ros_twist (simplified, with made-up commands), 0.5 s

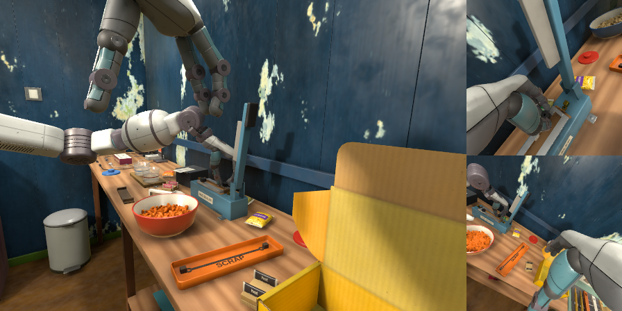R 577 -353 359, 0 0 -100, 100 0 0, 119, tips 21 -14 152, 30 130 154, 6 130 155. L 935 25 101, 0 0 -100, -90 43 0, 17, tips 22 -40 154, 34 -79 155, 9 -77 155. Base. Camera 472 -652 345, 58 79 -18, 81 -59 2

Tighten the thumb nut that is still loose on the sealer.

right_twist: {linear: {x: 0.000, y: 0.000, z: 0.000}, angular: {x: 0.00, y: 0.00, z: 0.00}}
right_gripper: {position: 0.119}
right_thumb: {thumb_x: 0.000, thumb_y: 0.000, thumb_z: 0.000}
right_index: {index_x: 0.000, index_y: 0.000, index_z: 0.000}
right_middle: {middle_x: 0.000, middle_y: 0.000, middle_z: 0.000}
left_twist: {linear: {x: 0.001, y: 0.000, z: 0.000}, angular: {x: 0.00, y: 0.00, z: -0.07}}
left_gripper: {position: 0.000}
left_thumb: {thumb_x: 0.007, thumb_y: -0.058, thumb_z: -0.023}
left_index: {index_x: -0.004, index_y: 0.031, index_z: -0.011}
left_middle: {middle_x: -0.002, middle_y: 0.031, middle_z: -0.013}
cmd_vel: {linear: {x: 0.000, y: 0.000}, angular: {z: 0.000}}
